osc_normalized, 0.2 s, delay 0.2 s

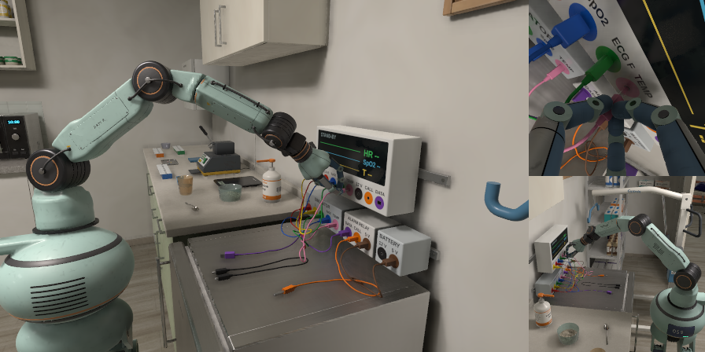R -310 -741 217, -6 -73 -68, -89 -27 37, 4, tips 0 -14 146, 2 1 141, -12 6 146. Base. Camera -1089 -197 483, 90 -36 -24, -37 -93 0

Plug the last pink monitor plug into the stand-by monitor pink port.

[-0.004, -0.014, 0.000, 0.000, 0.000, 0.000, 0.99, 0.000, 0.000, 0.000, 0.000, 0.000, 0.000, 0.000, 0.000, 0.000, 0.000, 0.000, 0.000]
